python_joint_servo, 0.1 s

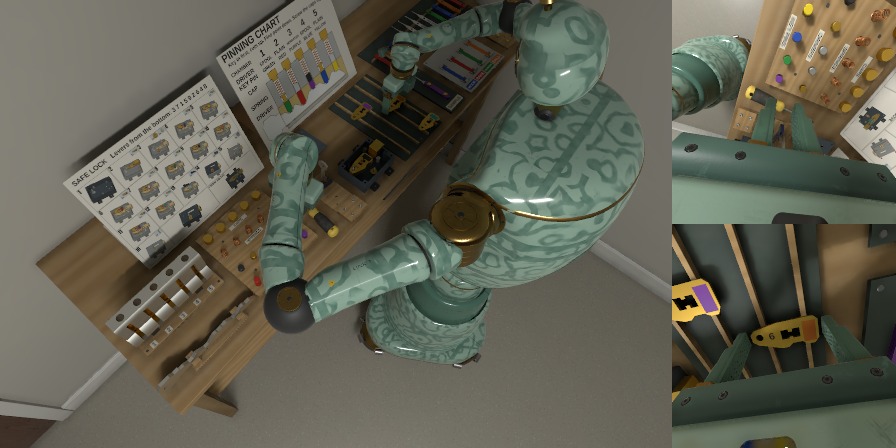R joints 76 46 -93 98 -133 90 28, 461 -242 887, 0 0 -100, -1 -100 0, 87. L joints 86 69 -79 124 126 -115 12, 380 304 1048, 0 0 -100, 99 16 0, 20. Torso joints 377. Base. Camera 28 653 1950, 25 -37 -89, -78 -63 4
right.servo_j([1.319, 0.808, -1.619, 1.703, -2.316, 1.570, 0.486])
right.gripper.move(0.087)
left.servo_j([1.494, 1.202, -1.382, 2.172, 2.195, -1.999, 0.215])
left.gripper.move(0.020)
torso.move(0.377)
base.move(0.000, 0.000, 0.000)

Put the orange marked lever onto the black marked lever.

right.servo_j([1.318, 0.807, -1.619, 1.704, -2.317, 1.570, 0.488])
right.gripper.move(0.070)
